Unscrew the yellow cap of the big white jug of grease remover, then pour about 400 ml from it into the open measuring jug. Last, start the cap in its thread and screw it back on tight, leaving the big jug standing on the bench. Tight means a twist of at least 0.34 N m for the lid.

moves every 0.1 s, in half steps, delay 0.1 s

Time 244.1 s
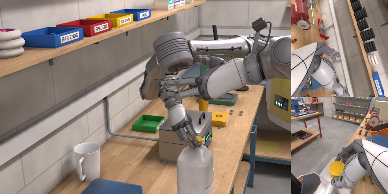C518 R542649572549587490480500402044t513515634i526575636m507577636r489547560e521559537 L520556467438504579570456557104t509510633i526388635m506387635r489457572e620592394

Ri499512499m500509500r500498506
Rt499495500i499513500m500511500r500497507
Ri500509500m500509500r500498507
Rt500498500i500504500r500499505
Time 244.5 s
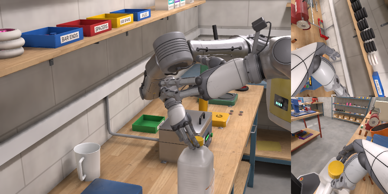C518 R542649572549587490480500402059t512511634i526587636m507586636r489545566e521559537 L520556467438504579570456557104t509510633i526388635m506387635r489457572e620592394

Rt500501500
Rt500501500r500500502
hold
R501488504
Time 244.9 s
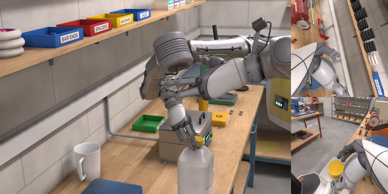C518 R542649572549587490480500402064t512510634i526591636m507591636r489544571e521559537 L520556467438504579570456557104t509510633i526388635m506387635r489457572e620592394

R501472504
R503454503
R503440501
R503454501
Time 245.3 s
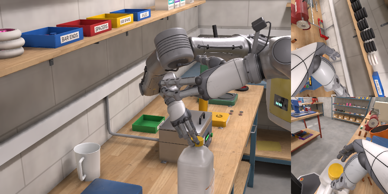C518 R542643573549587491480500402064t512510634i526591636m507591636r489544571e522555536 L520556467438504579570456557104t509510633i526388635m506387635r489457572e620592394

R503480503
hold
hold
hold
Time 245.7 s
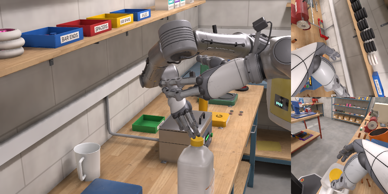C518 R542637572548587491480500402064t512510634i526591636m507591636r489544571e524550535 L521556467438504579570456557104t509510633i526388635m506387635r489457572e620592394

hold
hold
R502500506
hold
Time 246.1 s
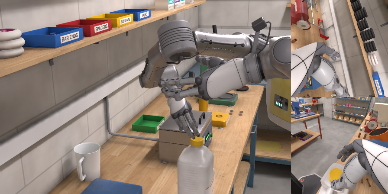C518 R542637572549587490480500402064t512510634i526591636m507591636r489544571e524550535 L520556467438504579570456557104t509510633i526388635m506387635r489457572e620592394

hold
hold
hold
R501500531503508497500e478480538 Lt501495501i500503501m500503500
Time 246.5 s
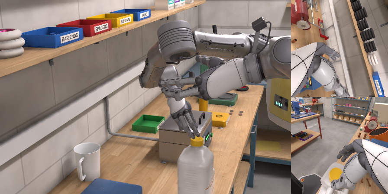C518 R542638573549587490480500402064t512510634i526591636m507591636r489544571e524550536 L520556467438504579570456557104t509510633i526388635m506387635r489457572e620592394

R501500565509520495500e459478571 Lt501492501i500507501m500506500
R505500603515530493500e447500592 Lt502490500i500510500m500509500
R511498631520536492500e444522597 Lt502490500i500510500m500510500
R520494638524540490500 Lt502490500i500509499m500511500
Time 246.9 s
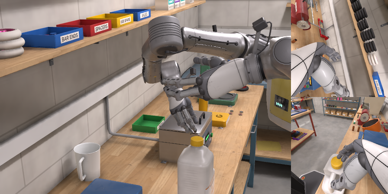C518 R543638588551586489464509407064t512510634i526591636m507591636r489544571e516548549 L521556467438504579570456557088t510500634i526397636m506395635r489457572e620592394

R531492635524540488500 Lt501495500i500509500m500511500
R547486630525540486500 Lt501495500i500504500m500505500
R557480625527538485500 Lt500501500m501500500
R568474619527536485500 Lt500493500i500503500m500502500r500500499
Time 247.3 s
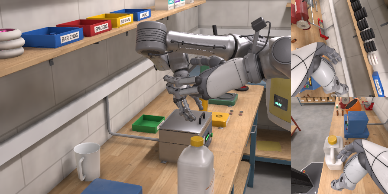C518 R550635617555583487440528425064t512510634i526591636m507591636r489544571e506554574 L520556468438504579570456557070t512492634i526406636m506406635r489457572e620592394

R574468611529536485500 Lt500499500i500501500m500502500r501500500
R581458605528536483500 Lt500497500i500501500
R587452597528534481500 Lt500501500
R593444584530534480500 Lr499500500
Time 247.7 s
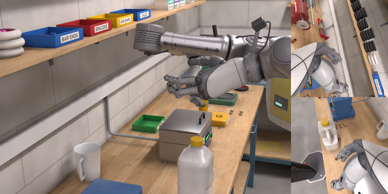C518 R567628640561579487427548451064t512510634i526591636m507591636r489544571e504558598 L520556468438504579570456557066t512490634i526407636m507407635r490457571e620592394

R596436575530534480500e513514582 Lr499500500
R599428562530532480500e515514575
R599420551529532478500
R598412539530534476500
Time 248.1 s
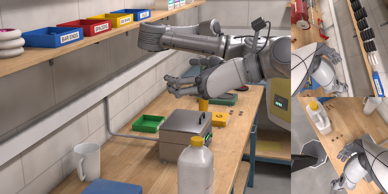C518 R587614655568572487427565482064t512510634i526591636m507591636r489544571e507559618 L520556468438504579570456557067t512490634i526407636m507407635r489457571e620592394

R596406527530534476500
R591400511530532476500e523504556
R585394499532532473500e521508548
R577388486532532473500e522502543
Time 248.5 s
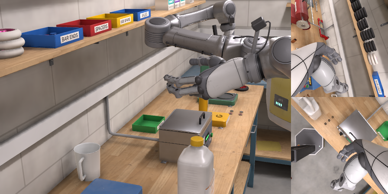C518 R607593660575564484438577515064t512510634i526591636m507591636r489544571e513558633 L520556468438504579570456557067t512490634i526407636m507407635r489457571e620592394

R567384473532532473500e521502540
R554384458533532473500e518504532
R542384447535530470500e518502526
R528384435535530470500e511506522
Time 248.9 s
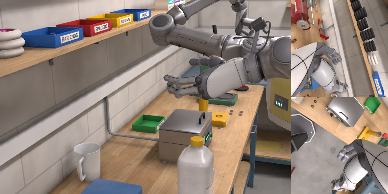C518 R621568653582554479460579547064t512510634i526591636m507591636r489544571e519557643 L520556468438504579570456557067t512490634i526407636m507407635r489457571e620592394

R512386425537530470500e510508520
R494396414539528469500e506512513
R480404408541526469500e502512508
R463418402542524468500e495516497
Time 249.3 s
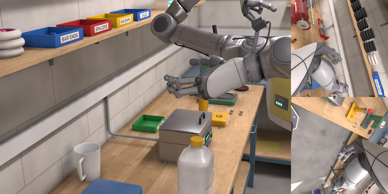C518 R622544636587542475489567574064t512510634i526591636m507591636r489544571e522557648 L520556468438504579570456557067t512490634i526407636m507407635r489457571e620592394

R450430398544520467500e491518492 L503500501502502499500
R439446397546518467500e485526486 L499504509511510501500
R434460401548516466500e478534477 L496512520521518500500
R429478407548512466500e477542474 L489520533535530499500
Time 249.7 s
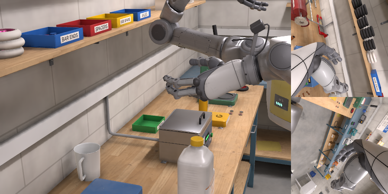C518 R610530614592529475513537592064t512510634i526591636m507591636r489544571e521559647 L520557469442500582572453551067t512490634i526407636m507407635r489457571e619594394

R429492411546508465500e475556474 L484526543546538500500
R429504419545506463500e480564477 L483526547551542501500
R431514425547506462500e485572484 L484528549552542500500
R436524434547504462500e493578492 L485528553554542498500
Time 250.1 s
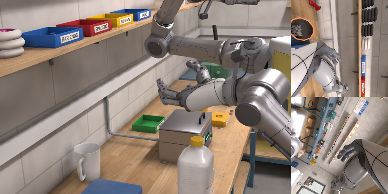C518 R594528596597512478523498597064t512510634i526591636m507591636r489544571e516569641 L517561478466472590581442512067t512490634i526407636m507407635r489457571e613614402

R445528446541502464500e501570497 L487526552551536497500
R469520468525502478500 L494516535533522498500
R493506490 L502504514513508500500
R506500498502500499500
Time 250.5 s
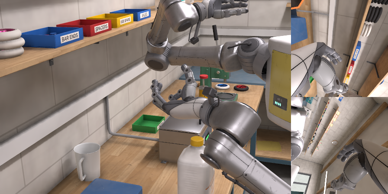C518 R584532586597497478520470593064t512510634i526591636m507591636r489544571e515582640 L515565486484447583578442478067t512490634i526407636m507407635r489457571e606635420

L508498498
R505498496500500500500
hold
R488508489510500491500 L498506513513506496500
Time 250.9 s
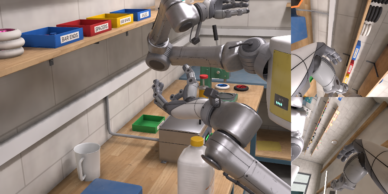C518 R585532586597497478520469593064t512510634i526591636m507591636r489544571e515583640 L515565486484446583578442477067t512490634i526407636m507407635r489457571e606636421

R466524471525500473500 L495520539536516489500
R452538460536502462500e520568517 L492530557552522484500
R448544462539502457500e529570525 L492532563559524482500
R452548467538504455500e537564532 L496530562560522477500
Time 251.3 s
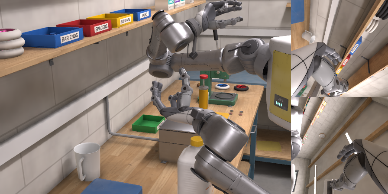C518 R576538579595481475512448585064t512510634i526591636m507591636r489544571e518592642 L514569494488426566569445452067t512490634i526407636m507407635r489457571e604646433

R457550469538504455500e543556539 L501528563559518475500e513562611
R461550470538506455500 L505528563556516470500e524546576
R460552473536506455500 L506530561551512463500e531534551
R459558475536508453500 L510534558547508454500
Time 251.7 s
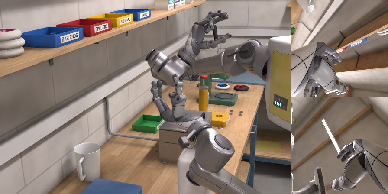C518 R565548573583458464491426567064t512510634i526591636m507591636r489544571e527604650 L512575507477408532550460423067t512490634i526407636m507407635r489457571e607659455

R460560479534508454500 L511532555543506449500
R462564485534510454500 L511528557538506446500
R462566491534510454500e560504553 L513524557533506446500
R464570492533512452500e560494553 L517524553530506442500e437416379
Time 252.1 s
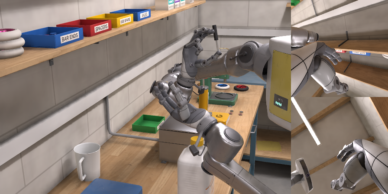C518 R555561569562443446467419548064t512510634i526591636m507591636r489544571e540611661 L513582519443418507533470410067t512490634i526407636m507407635r489457571e612663458

R467574496533512452500 L517526549523506438500e412390385
R469578501533512452500 L516530545513506433500
R471582509531514453500 L517530547504506432500
R478586517531514453500 L519530547498506434500e404386473
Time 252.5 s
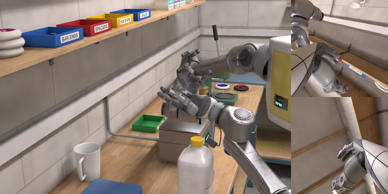C518 R546578568535441427441426532064t512510634i526591636m507591636r489544571e553609672 L514589529413451500516473405067t512490634i526407636m507407635r489457571e596643436

R484590522531514453500 L518528545496508432500
R489592524534514454500 L517526543496510432500
R492594530534514454500e544452533 L519526542492512433500
R499594536531514453500e536448529 L521526542484516436500
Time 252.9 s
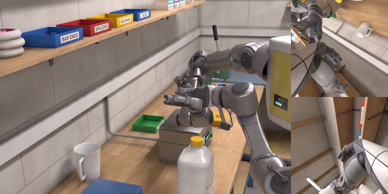C518 R541596572510450414423442525064t512510634i526591636m507591636r489544571e565603681 L517597538400492505498467406067t512490634i526407636m507407635r489457571e577620434

R505596542531516453500e532450522 L521526540478518436500
R513596550531516453500 L520528538477520438500
R523596556531516453500 L518528538477522438500
R532594561533516452500 L518528538477522438500e461384537
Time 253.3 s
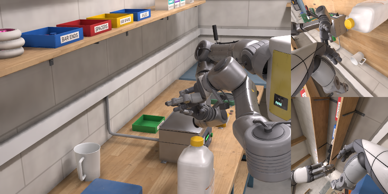C518 R540621582483476404407471524064t512510634i526591636m507591636r489544571e573591686 L521606549411543516466461415067t512490634i526407636m507407635r489457571e564594436

R538590568533516452500 L519528540475524441500
R545586572531516453500 L518532538475526441500
R555582577531518453500 L518532538474528443500
R552590561529516458500 L521532540475532445500e464484599
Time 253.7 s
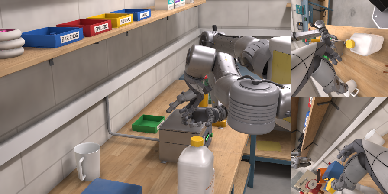C518 R548642598468508406405499532064t512510634i526591636m507591636r489544571e578579689 L526615557440578517436466431067t512490634i526407636m507407635r489457571e557572446

R535604527523512466500 L521534540473532448500
R515602493516508476500 L523540541473534448500
R499578471 L528548544473534448500
R493546471 L536554541476528455500
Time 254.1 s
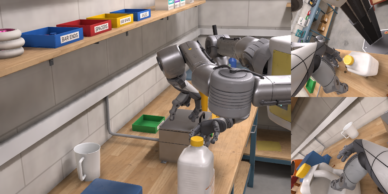C518 R554664602465528411410514540064t512510634i526591636m507591636r489544571e585584690 L531624566479597510412485456067t512490634i526407636m507407635r489457571e550571469

R497518484 L544562534482520468500e495508598
L545558524490512482500e497482566
L537544512e500478534
L526528504e500488515
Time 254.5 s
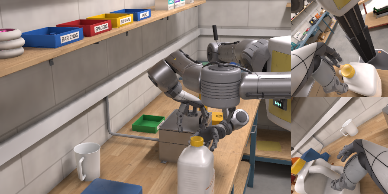C518 R553668600465529411410514540064t512510634i526591636m507591636r489544571e587592690 L540636573500600500405500469067t512490634i526407636m507407635r489457571e548573489

Le500494508
L504502499500500500500
hold
hold
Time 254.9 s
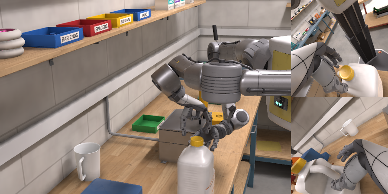C518 R553668600465529411410514540064t512510634i526591636m507591636r489544571e587592690 L542639573500600500405500469067t512490634i526407636m507407635r489457571e549570491

hold
hold
R505498494 L507496496
L507496496
hold
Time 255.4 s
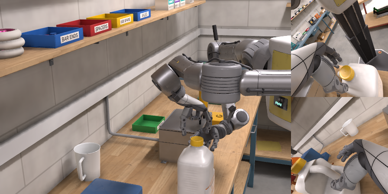C518 R553668599465529411410514540064t512510634i526591636m507591636r489544571e587592690 L542639573500600500405500469067t512490634i526407636m507407635r489457571e549570490

hold
hold
Rt499496500i500506499m500502499
Rt497482499i500522494m500514497r499501512 L504498499
Rt495464492i500538486m500527493r498518537
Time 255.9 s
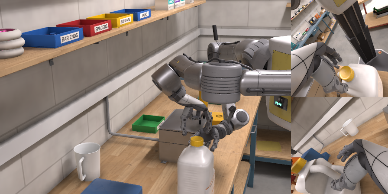C518 R553668599465529411410514540066t512510634i526593635m507591635r489544571e587592690 L543639573500600500405500469067t512490634i526407636m507407635r489457571e549570490

Rt495462486i499537483m500541483r497563547
Rt497470484i499528483m499536481r499591525
Rt498483488i499515489r502573501
Ri500507494m500510492
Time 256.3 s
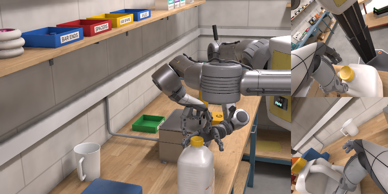C518 R553668599465529411410514540104t507476626i525635618m507633620r486602623e587592690 L543639573500600500405500469067t512490634i526407636m507407635r489457571e549570490

Rr501515491
hold
Rt500497496
Rt500498498
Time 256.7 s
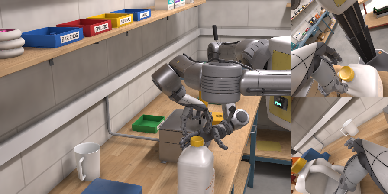C518 R553668599465529411410514540104t506463618i525642612m507643612r489640610e587592690 L543639573500600500405500469067t512490634i526407636m507407635r489457571e549570490

Rt500499498
R501498496t500500499i500498502m500498502r500498502 L504500499
R497500482t500503502i500494506m500494506r500494506 L506512498
R494504466t501507505i500491508m500491508r500491508 L508526498
R487510450502498499500t501508508i500489509m500490509r500490509 L508530498
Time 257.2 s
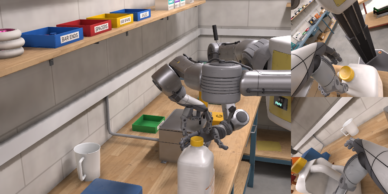C518 R553668599465529411410514540104t506461615i525641613m507642613r488642609e587594690 L543639573500600500405500469067t512490634i526407636m507407635r489457571e549571490

R482512436t500505505i500495505m500495505r500495504e496556487 L508530498498498501500
R479514431t500502503i500496504m500495504r500496504e497566482 L508524498
R480516435500498500500t500503503i500501500m500499500 L506514498
R485516444t500505503i500497501m500498501r500498502 L504506499
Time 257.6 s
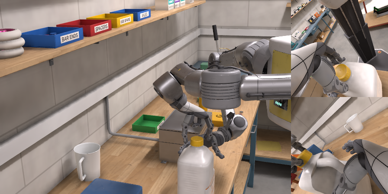C518 R549671587466529411409514540104t506469622i525631622m507632623r489632618e588606687 L544646573500600499405500468067t512490634i526407636m507407635r489457571e549575490

R488512454t500500501i500498501m500499501
R491508465t500501500m499500500
R495506476t499504502i500496502m500499500
R498502488t499511505i500493503m500497501
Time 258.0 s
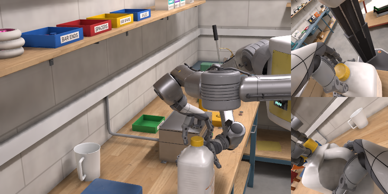C518 R545674575467529410409514539104t507472625i525629624m507630624r489630620e589617682 L544647573500600499405500468067t512490634i526407636m507407635r489457571e549575490

Rt500499500i500501500m500501500r500499501
Rt499500500i500501500m500501500r500495503
Rt500497498i500498503m500495505r500494504
Rt500499498i500500501m500497503r500499501
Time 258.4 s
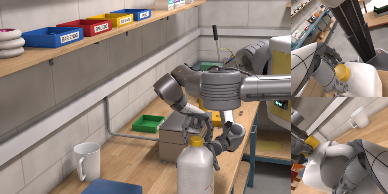C518 R544675574467529410409514539104t507477628i525627625m506630624r489629622e589619682 L544647573500600499405500468067t512490634i526407636m507407635r489457571e549575490

Rt500497497i500503498m500501499r500504497
R502500499t500498499
hold
R502498499
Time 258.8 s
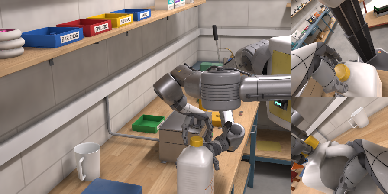C518 R544675574467529410409514539104t507477627i525627626m506628626r489628622e589619682 L544647573500600499405500468067t512490634i526407636m507407635r489457571e549575490

hold
hold
Ri500499500
Rt501504501i500496503m500496503r500497503 Lt501497500i500503500m500504500
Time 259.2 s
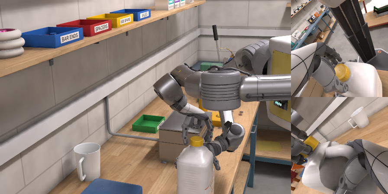C518 R544675574467529410409514539104t507473625i525629624m506629624r489630620e588619682 L544647573500600499405500468067t512490634i526407636m507407635r489457571e549575490

Rt501508502i500493505m500493505r500493505 Lt501493500i500507500m500507500
Rt501510504i500490507m500490507r500490507 Lt502490500i500510500m500510500
Rt501510505i500489507m500489507r500489507 Lt502489500i500510500m500511500
Rt501510505i500491505m500489506 Lt502490500i500510500m500511500
